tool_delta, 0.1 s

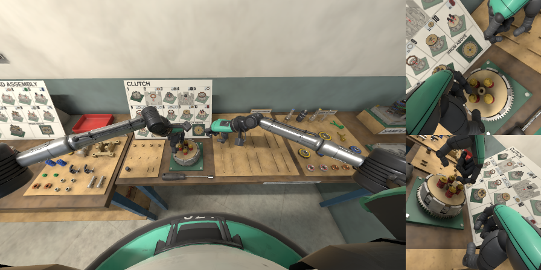R 54 523 391, -16 98 7, -89 -18 41, 14, tips 17 26 106, 17 68 108, 6 44 74, -10 40 66, -21 39 60. L -104 505 331, 5 95 -29, -24 -27 -93, 19, tips 17 -23 107, 17 -71 108, 6 -43 74, -10 -40 66, -22 -39 59. Base. Head -3 51. Camera 595, 0 78 62, 100 0 0

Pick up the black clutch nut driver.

R501500500500500500499t500500500i500500500m500500500r500500500l500500500 L511544504500500500502t499502500i500499500m500500500r500500499l500500499 B500500500 E500499
